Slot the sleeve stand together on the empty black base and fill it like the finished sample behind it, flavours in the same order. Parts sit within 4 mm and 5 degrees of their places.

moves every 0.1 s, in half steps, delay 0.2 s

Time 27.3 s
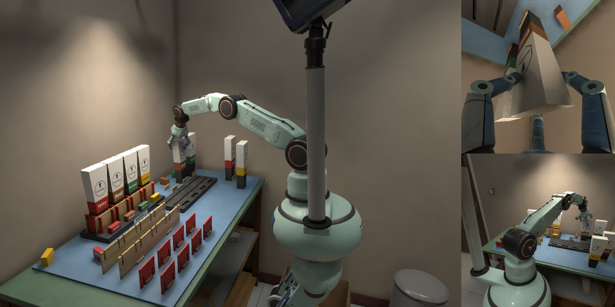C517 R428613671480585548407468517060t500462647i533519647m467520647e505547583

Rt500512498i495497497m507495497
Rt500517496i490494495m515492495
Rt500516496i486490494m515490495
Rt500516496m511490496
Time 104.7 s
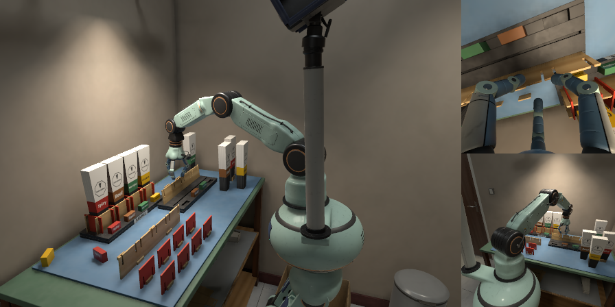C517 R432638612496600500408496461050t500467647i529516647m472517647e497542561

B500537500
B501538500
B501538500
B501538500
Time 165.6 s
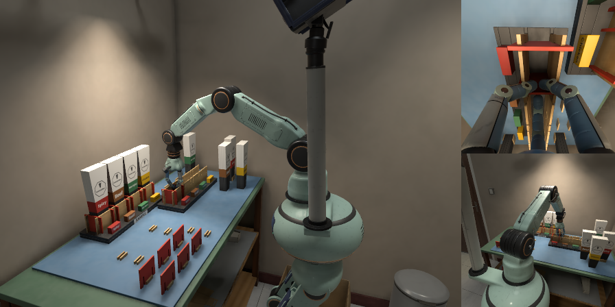C517 R436647602501600505434497575014t500488647i510504648m480512646e498537563

R499506498t500493503i499506500
Rt500496502i499506500
R502502499t500498501i499507500
R502488499t500501500i501506501
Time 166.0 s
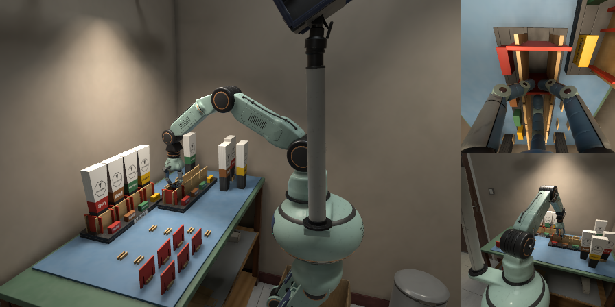C517 R435647602501600504433498575015t500485648i507504647m480511646e498537563

R500474500t500503499i503505502
R501476502t500504498i503501502
R501490502t500502499i502497501
Ri500496499
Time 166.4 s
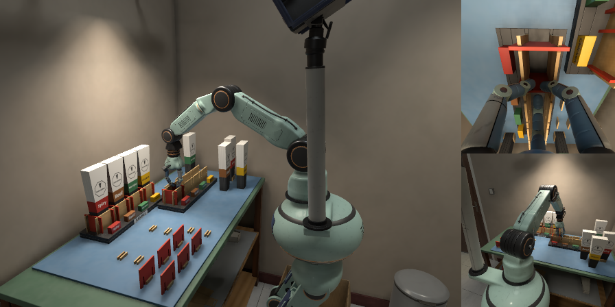C517 R435643602502600505433498575016t500487647i509509648m480511646e499535563

hold
Ri498498498
R500498500t500492500i508504499m503499501
R500490500t500488500i511506499m500500501
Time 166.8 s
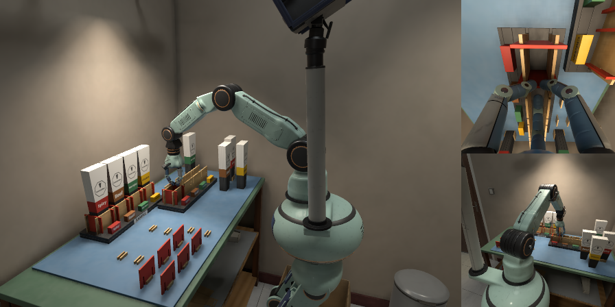C517 R435643602502600504434498575014t500489647i509506647m480511646e499535563

R501482497500498500500t500490500i510506500
R507484480500486500500
R514488460497470499500
R527488430497458499500
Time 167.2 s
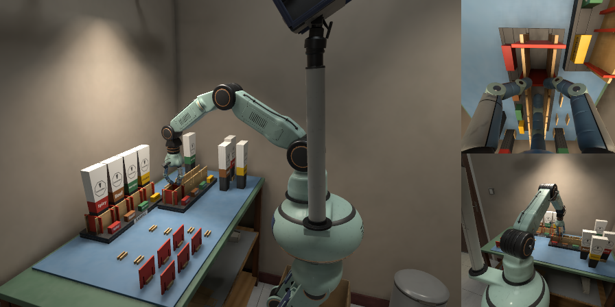C517 R436641602502600505432498574028t500478647i519511646m481511647e500532562

R535488404497452499500
R541490390497450499500
R543494381497450499500
R545498380496452498500
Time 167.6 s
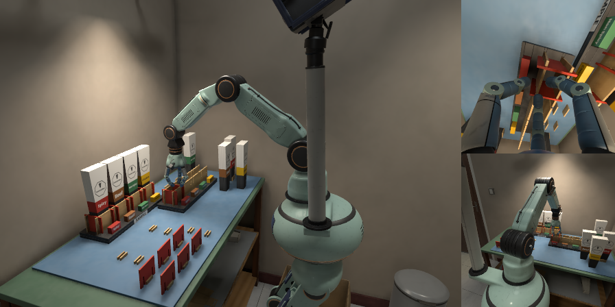C517 R442638585501600504413499549030t500477647i520512647m480511647e504520552

R545502380496452498500
R542504384497452499500
R542504384497452499500
R543506386497454499500
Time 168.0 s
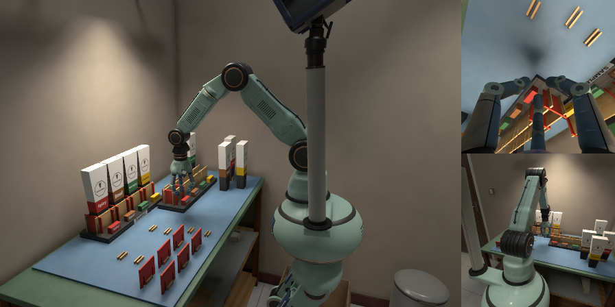C517 R451638559500600503401500514030t500477647i520512647m480511647e509511540

R544508383497452499500
R544510383497452499500
R542512384497452499500
R543514386497450499500
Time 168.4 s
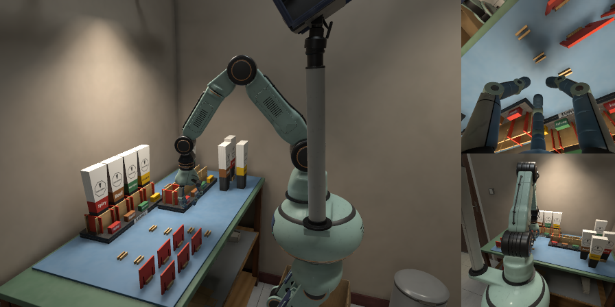C517 R460640533499600502403500478030t500477647i520512647m480511647e513506528

R541514394497450499500
R535512411497454499500
R525512438497464499500
R512516468497480499500
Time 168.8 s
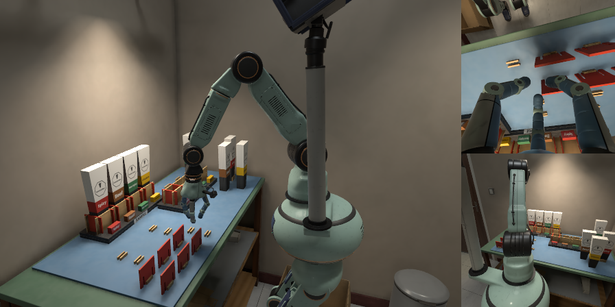C517 R469642509499600501417500444030t500477647i520512647m480511647e514505518

R503518489
R500512500
hold
hold
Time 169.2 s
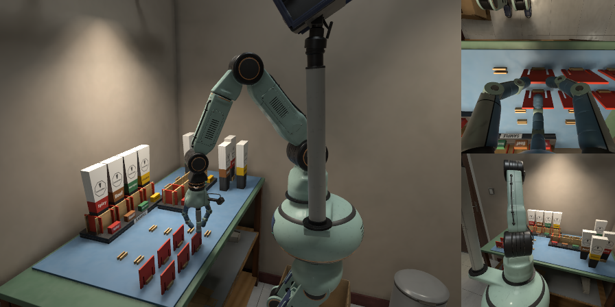C517 R472646503499600500425500434030t500477647i520512647m480511647e513507515

R500500500
R500504500t500505500i496497500m505497500
R497516499
R494528501t500505500i496497500m505497500
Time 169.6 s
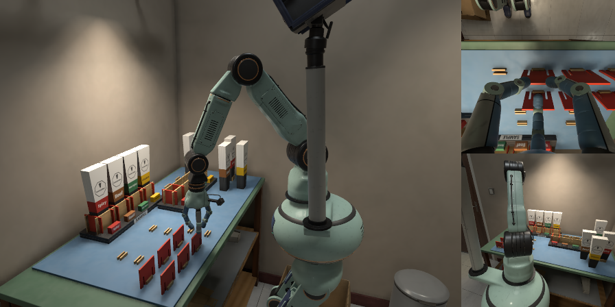C517 R472646503499600500425499434028t500478647i519511647m481511647e512507515

R496532500t500505500i495498500m506497499
R498528501t500505500i495498500m506497499
R500516500t500505500i495498500m505497500
Rt500505500i495497500m504497500
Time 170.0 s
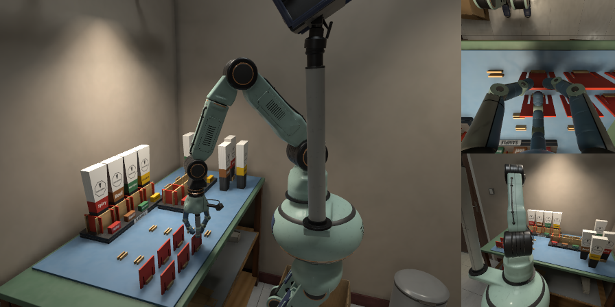C517 R471652503500600500425499434014t500485647i514508647m488507647e508511515

Rt500505500i495497500m500499500
Rt500500499i495497499m500500499
Ri494497499
Rt500501499i496498499m502499499
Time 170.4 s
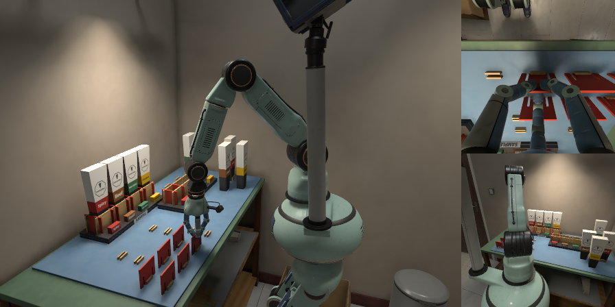C517 R471653503499600500425499434007t500489647i509505647m488507647e508511515

Rt500511496i488494493m514492493
Rt500519490i479488483m524486484
R500496500t500523485i472485475m531483475
R500474500i473486477m530483476
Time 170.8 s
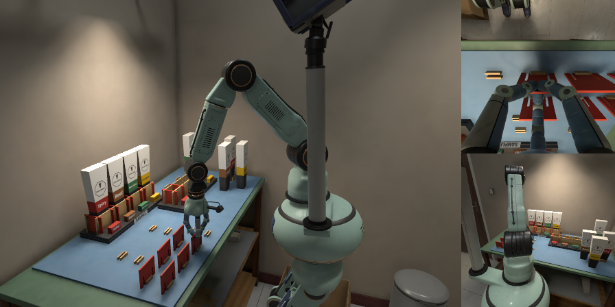C517 R471653503499600500425499434001t500492645i506502646m490506647e508511515

R499450503
R497442515t500520487
R491444533500502500500
R480448562500514500500
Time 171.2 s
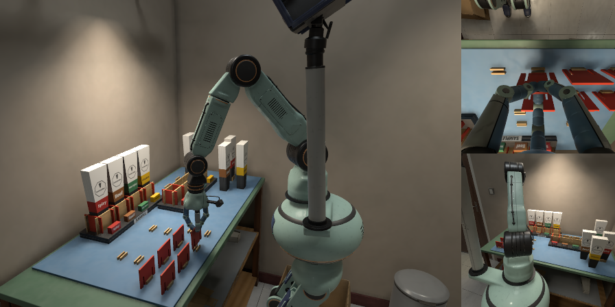C517 R471644505499600500425499434000t500493645i505502645m490506646e514506516

R470450586499528498500
R468460598499538498500
R467468604502542499500
R464474608502546499500
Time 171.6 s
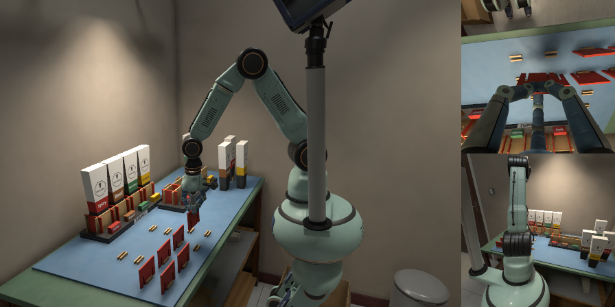C517 R465634521499600499414499449000t500493645i505502645m490506646e519502525

R465476609502550499500
R465480614503552501500
R465484614503550501500
R465486612502552499500
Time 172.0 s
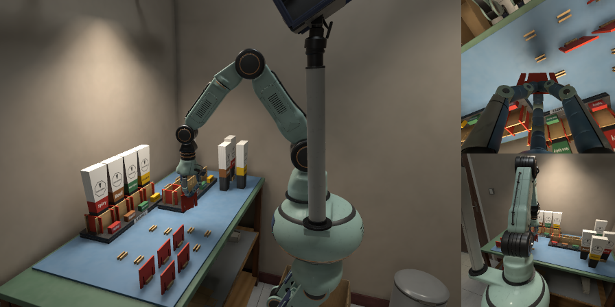C517 R458628546500600499401500483000t500493645i505502645m490506646e518503535

R463488613502552499500
R464490615503552501500
R465490616503554501500
R464492615501554502500
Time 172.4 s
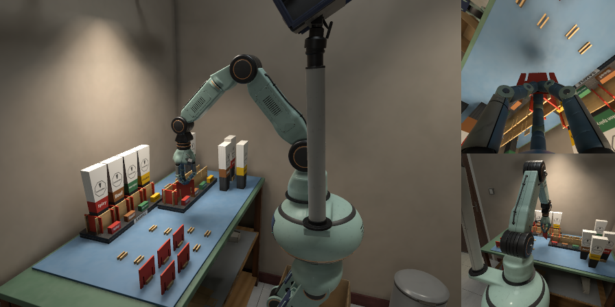C517 R450625571500600500402500522000t500493645i505502645m490506646e514509546

R463494613501554502500
R463496613503554501500
R463500606503550501500
R469502587503540501500
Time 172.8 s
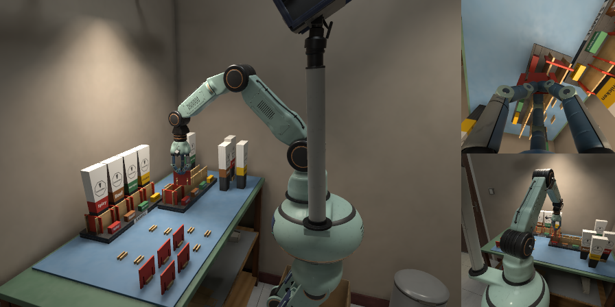C517 R443624596500600500419500559000t500493645i505502645m490506646e509518558

R478506563500528500500
R488512532500514500500
R496518509
R499512498
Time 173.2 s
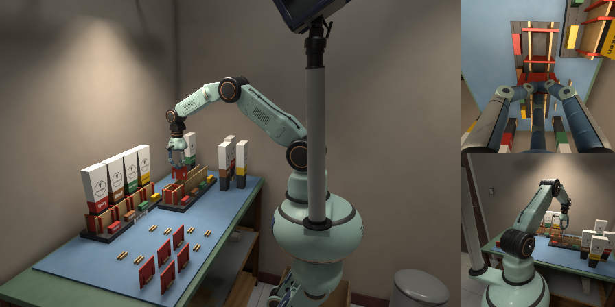C517 R438625610500600500434501575000t500493645i505502645m490506646e505528566

R499504498501500502500
R500500500
hold
R500502500502500499500
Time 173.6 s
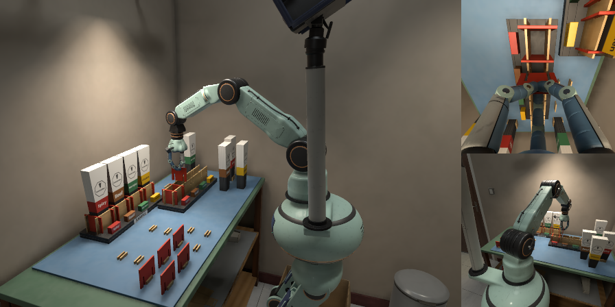C517 R438627610499600500434499576000t500493645i505502645m490506646e505529566

R500504496506500499500
R501508493512500500500
R502508495509500500500
R501512497
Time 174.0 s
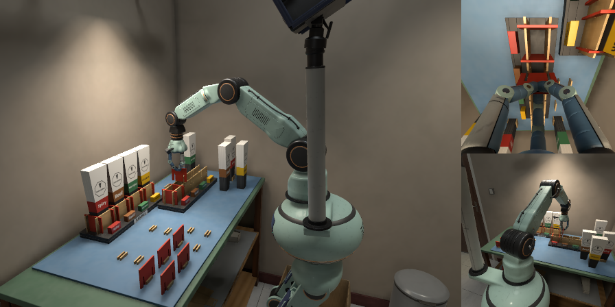C517 R438628609500600505434496575000t500493645i505502645m490506646e505528564

R500528500
R500546500
R500552500
R500548500
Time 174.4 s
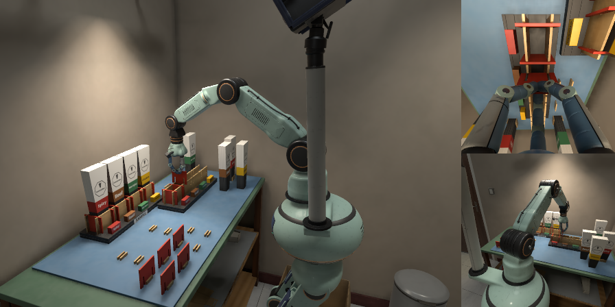C517 R438634609500600506435496575000t500493645i505502645m490506646e503530564

R500528500
R500510500
hold
hold
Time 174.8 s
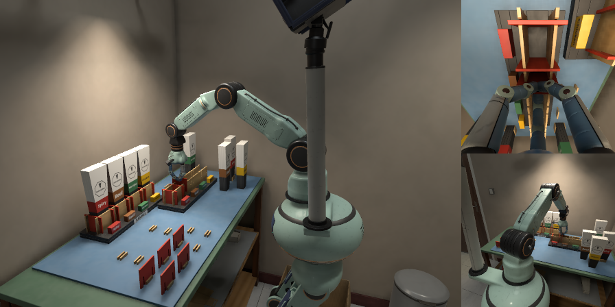C517 R438640609500600506435496575000t500493645i505502645m490506646e501533565

R499528498
R500550500
R500538500
R500512500
hold
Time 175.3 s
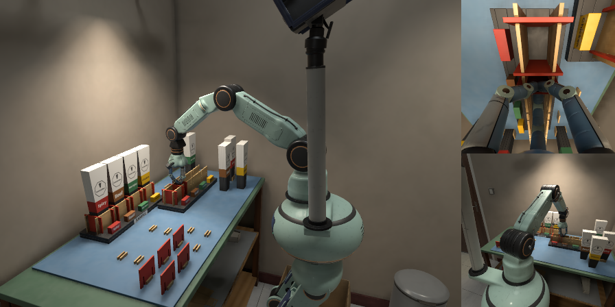C517 R438647609500600506435496575000t500493645i505502645m490506646e500537566

hold
Rt500502499i492496495m513492491
Rt500493502i507504503m494504500
Rt500494502i510506504
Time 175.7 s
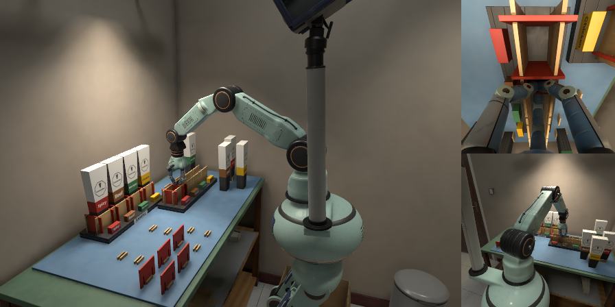C517 R438647609500600506435495575000t500492645i505502645m490506646e500537566

Ri511507504m494504499
Rt500497501i510507503m493504499
Rt500495501m494503500
Rt500493502i508507503m497501501
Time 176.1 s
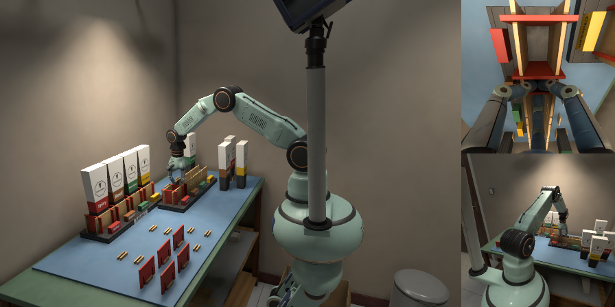C517 R438647609500600506435495575011t500489646i510504647m484510645e500537566

Rt500491503i505506503
Rt500491504i502505503
Rt500490504i499503502
Ri497503502
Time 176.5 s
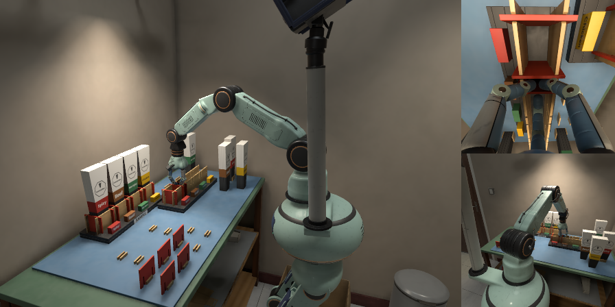C517 R438647609499600506434495575015t500487646i511504647m480511646e500536566

Rt500492503i496504501
R500502500t500495502i496505500
R502488499t500498501i498506499
R502474499t500501499i501506499
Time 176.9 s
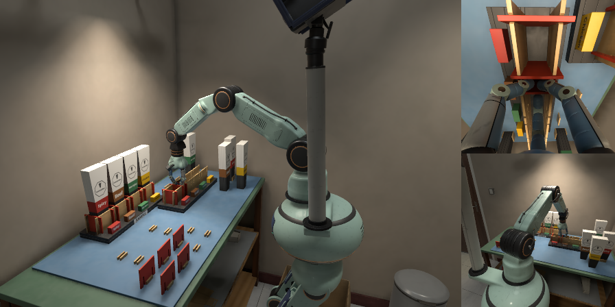C517 R438647609500600506434495575015t500483648i506503647m481511646e500537566

R500476500t500505498i505505500
Rt500504498i506500499
Ri502497500
hold
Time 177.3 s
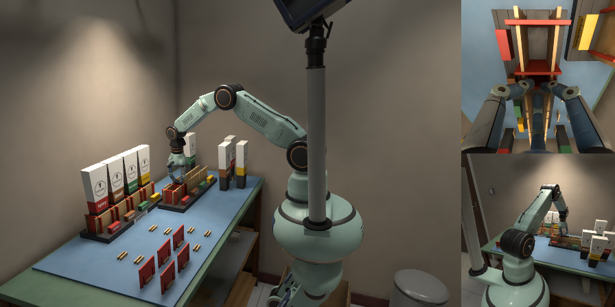C517 R438643609500600506434495575017t500486647i510508647m481511646e501534566

Ri498498500
R500498500t500491500i509505500
R500490500i510506500
R501482497
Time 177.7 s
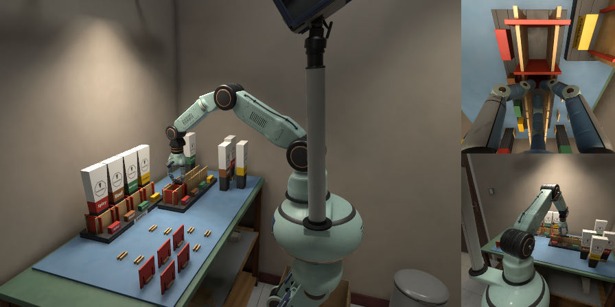C517 R438643609500600506435496575018t500484646i511506646m481511646e501534566

R504484486500488500500t500497500
R506488469499474498500
R509488435499462498500
R515486404498452497500
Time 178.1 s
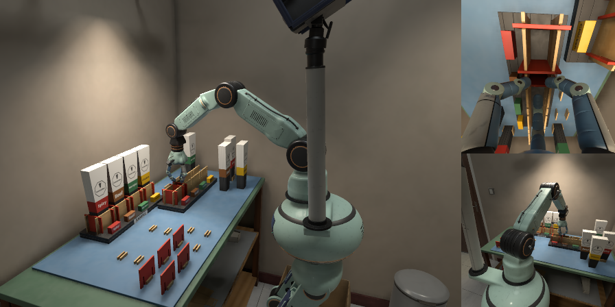C517 R439640606500600506428496569029t500477646i519511647m481511646e502531564

R518488386498448497500
R521492378496448498500
R519496379496450498500
R519500379496450498500
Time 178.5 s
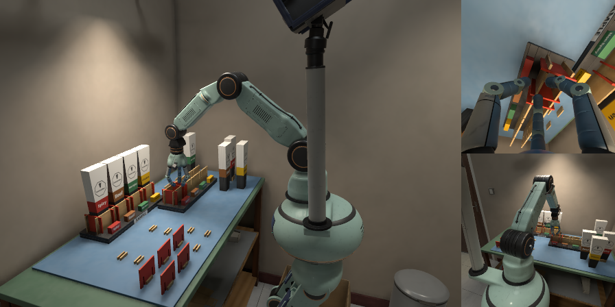C517 R442637583500600505408498538029t500477646i520512647m481511646e505520552

R520504376496452498500
R519504379497454499500
R519506379497452499500
R520510381496452498500
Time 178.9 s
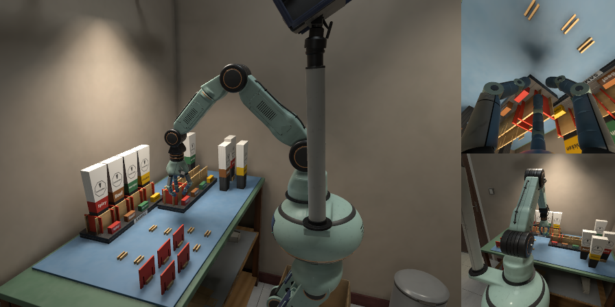C517 R446638556499600503400499503029t500477646i520512647m481511646e507514540

R520514381496452498500
R519514379497450499500
R521516383497448499500
R520516390497448499500
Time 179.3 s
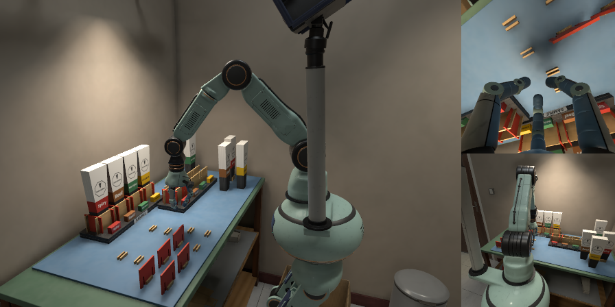C517 R450640529499600502406500466029t500477646i520512647m481511646e507511528

R515514416496454500500
R511512443496462500500
R505516472497478499500
R501520490
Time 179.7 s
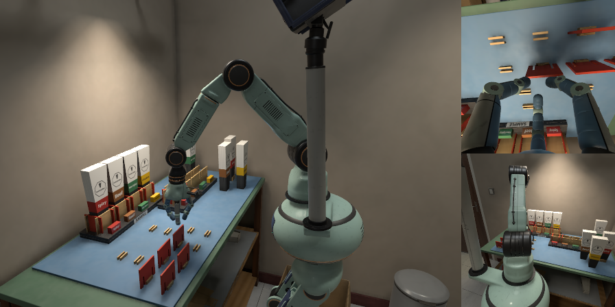C517 R453643511499600500423499436029t500477646i520512647m481511646e507512519

R500514500
hold
hold
hold
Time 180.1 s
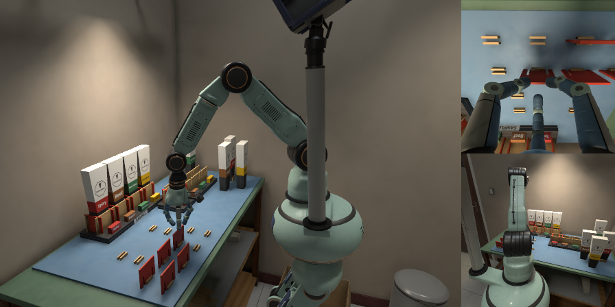C517 R454646509499600500425499434029t500477646i520512647m481511646e505513519

R498514501t500504500i496497500m504498500
R498528501
R498534501t500504500i496497500
R500528500t500504500i495498500m504498500
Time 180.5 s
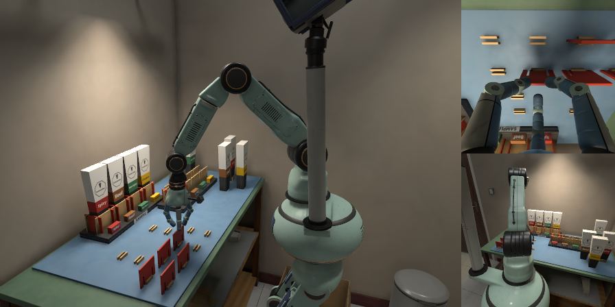C517 R453649509499600500425499434024t500480646i517510647m483510646e503515519

R500516500t500504500i495498500m504498500
Rt500504500i495498500m504498500
Rt500504500i495497500m504498500
Rt500504500i495497500m504498500
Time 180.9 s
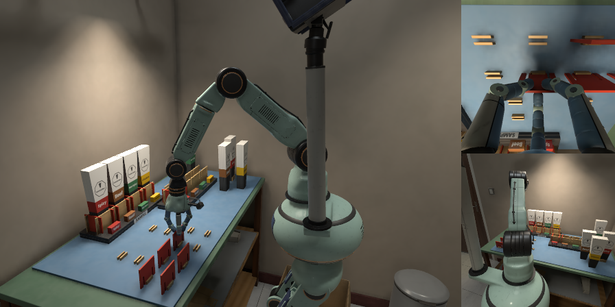C517 R453653509499600500425499434014t500485646i512507647m487508646e501517518

Rt500504500i495497500m504497500
Rt500505500i500500499m499500500
Rt500505500m500500499
Rt500505500m500500499
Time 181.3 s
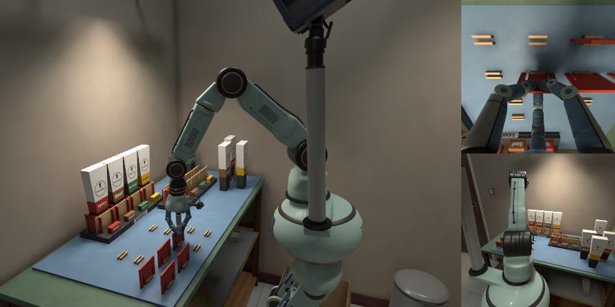C517 R453653509499600500425499434007t500489647i509505647m488507647e501517518

R500496500i499500500m502499499
R500474500t500508495i488493494m513492493
R500454504t500516489i478487485m524486484
R498454524500508500500t500522484i472484477m530482476
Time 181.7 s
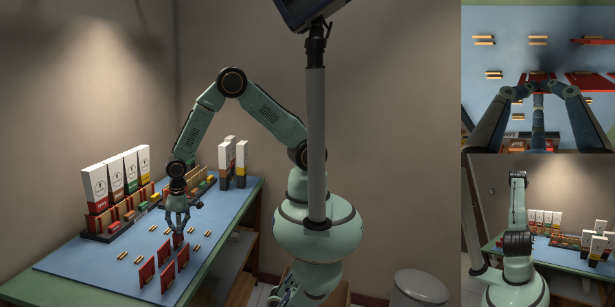C517 R453651509499600500425499434003t500493647i508504646m489507647e503516518

R492464551500516500500i474486478
R486464581500528500500i474486478m528482477
R486462605500538500500
R487460615500542500500
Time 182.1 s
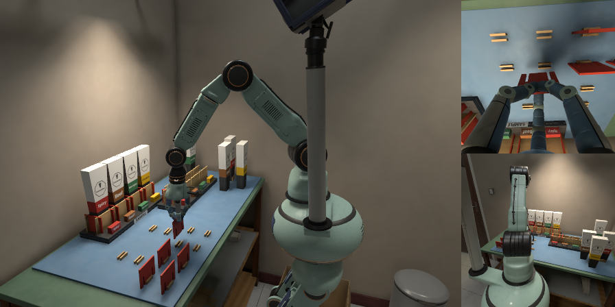C517 R452642520499600500418499443000t500494645i506502645m491507646e507511524

R486464618502542499500
R485466623502544499500
R487470622502544499500
R488472624500544500500
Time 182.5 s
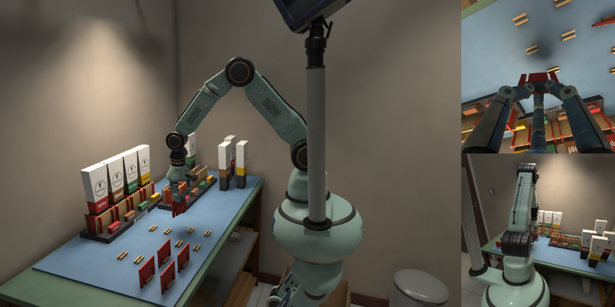C517 R449634546499600500404499472000t500494645i506502645m491507646e511509536

R488474622500544500500
R488476624502546499500
R489480623502544499500
R492484620503544501500
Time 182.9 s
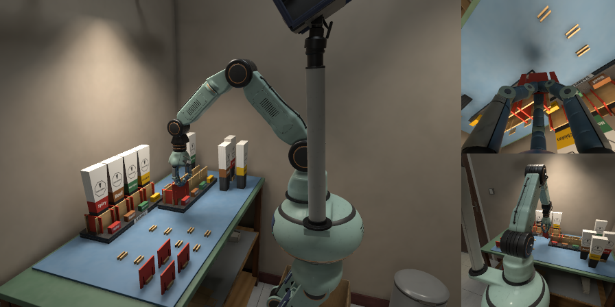C517 R447628573500600499400500505000t500494645i506502645m491507646e511512547

R493486617503544501500
R491488618502544499500
R491492622502548499500
R492496624501552502500
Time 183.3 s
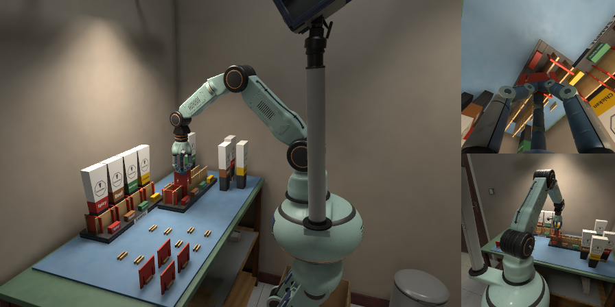C517 R445624599500600500407500538000t500494645i506502645m491507646e510518559

R494500619501552502500
R497502592502546499500
R498506558502536499500
R498512529503522501500
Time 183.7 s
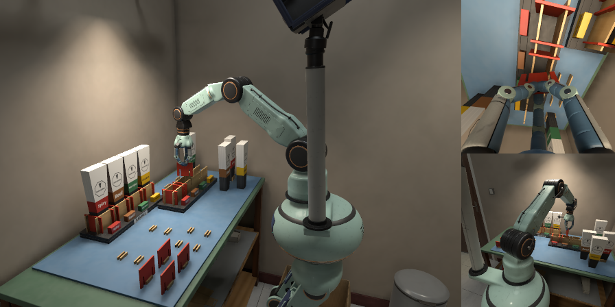C517 R444624624500600500430500571000t500494645i506502645m491507646e508530572

R499518507
R500512500
R499504498
hold
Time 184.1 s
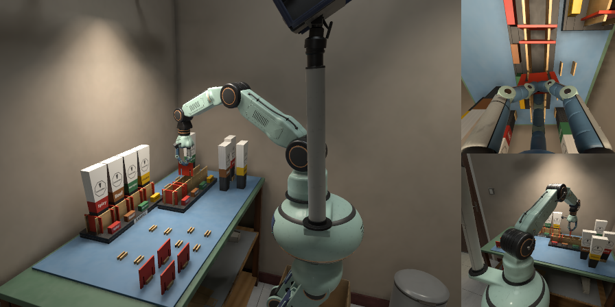C517 R444627627500600500435499576000t500494645i506502645m491507646e507534574

hold
R502504496505508502500
R503506494510516501500
R502506495507512501500
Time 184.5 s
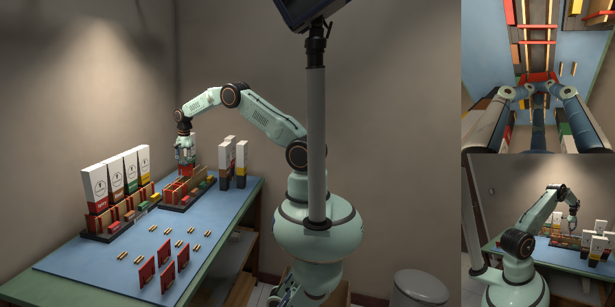C517 R444627626499600502436498577000t500494645i506502645m491507646e507533573

R499512498
R500530500500502500500
R501546502
R500552500
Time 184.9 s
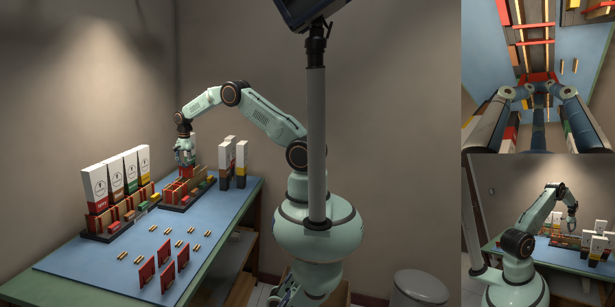C517 R444631626499600505441495581000t500494645i506502645m491507646e507532572

R500548500
R500530500
hold
hold
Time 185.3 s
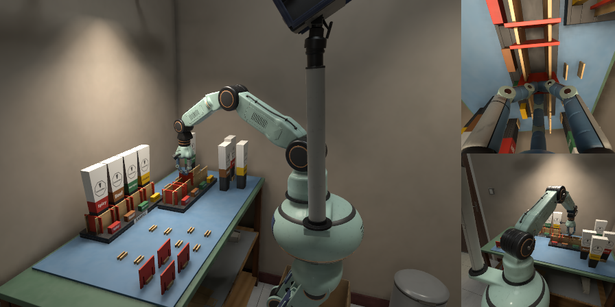C517 R444640626499600505441495581000t500494645i506502645m491507646e505537574

hold
R500526500
R500550500
R500540500
hold
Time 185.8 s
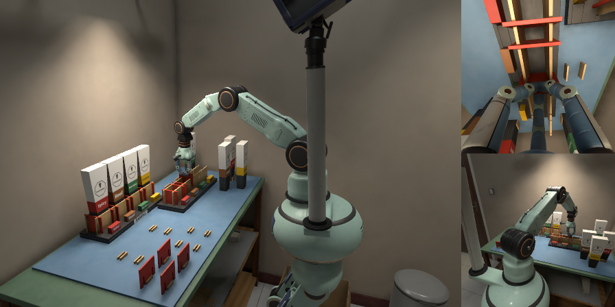C517 R444644626499600505441495581000t500494645i506502645m491507646e504540575

hold
hold
R500502500m527482478
hold
